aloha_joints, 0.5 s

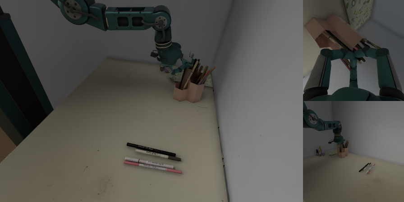R joints -10 37 57 5 -82 -26, 681 169 152, 65 46 -61, 49 36 79, 2, tips 0 -5 134, 10 6 137, -10 6 137. Torso joints 737. Camera 653 -484 479, -13 76 -64, 98 21 5
[-0.178, 0.640, 0.987, 0.092, -1.428, -0.451, 0.02, 0.000, -0.005, 0.134, 0.010, 0.006, 0.137, -0.010, 0.006, 0.137, 0.737]

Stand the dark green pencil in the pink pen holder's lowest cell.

[-0.178, 0.640, 0.988, 0.092, -1.429, -0.450, 0.13, 0.000, -0.017, 0.135, 0.016, 0.009, 0.137, -0.016, 0.009, 0.137, 0.737]
